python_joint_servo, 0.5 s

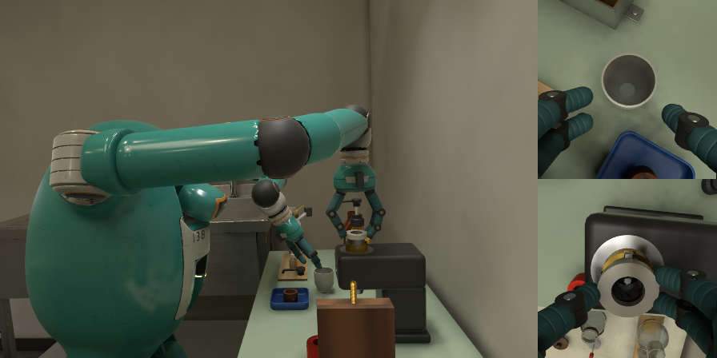R joints 96 31 -67 79 -89 96 -121, 486 -4 233, 0 1 -100, 99 15 0, 39, tips 0 -29 145, 12 28 147, -12 27 147. L joints 64 57 -73 136 -140 101 27, 384 205 98, 47 23 -85, 45 -89 0, 53, tips 0 36 145, 12 -34 146, -12 -35 147. Torso joints 485. Base. Camera 394 -868 460, -10 99 -12, 99 10 -6
right.servo_j([1.672, 0.537, -1.169, 1.378, -1.548, 1.669, -2.108])
right.gripper.move(0.039)
right.move_thumb(0.000, -0.029, 0.145)
right.move_index(0.012, 0.028, 0.147)
right.move_middle(-0.012, 0.027, 0.147)
left.servo_j([1.116, 0.992, -1.281, 2.369, -2.447, 1.767, 0.470])
left.gripper.move(0.053)
left.move_thumb(0.000, 0.036, 0.145)
left.move_index(0.012, -0.034, 0.146)
left.move_middle(-0.012, -0.035, 0.147)
torso.move(0.485)
base.move(0.000, 0.000, 0.000)

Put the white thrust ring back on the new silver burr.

right.servo_j([1.665, 0.535, -1.173, 1.380, -1.554, 1.662, -2.108])
right.gripper.move(0.024)
right.move_thumb(0.000, -0.026, 0.145)
right.move_index(0.012, 0.026, 0.146)
right.move_middle(-0.012, 0.024, 0.146)
left.gripper.move(0.054)
